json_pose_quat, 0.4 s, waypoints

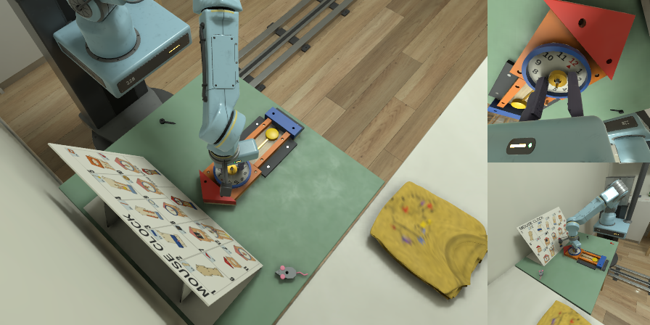R 626 -91 805, 1 0 -100, -52 -85 -1, 33. Base. Camera 917 -363 1610, -30 35 -89, 74 67 1
{"arm": {"position": [0.626, -0.091, 0.805], "rotation": [0.002, -0.962, 0.273, -0.003], "gripper": 0.033}, "base": [0.000, 0.000, 0.000]}

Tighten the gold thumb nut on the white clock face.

{"arm": {"position": [0.640, -0.094, 0.807], "rotation": [0.001, -0.987, -0.161, -0.005], "gripper": 0.032}, "base": [0.000, 0.001, 0.000]}
